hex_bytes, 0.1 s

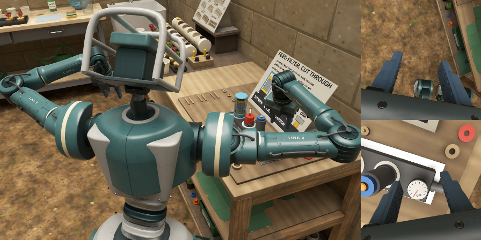R 359 665 958, 14 97 21, 75 3 -66, 53. L -309 599 1111, 7 94 33, 98 0 -21, 51. Base. Camera 834, -2 55 83, 100 4 0

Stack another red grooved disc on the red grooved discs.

87D9048B47AA7CC8F9840800800800800800800891800800800
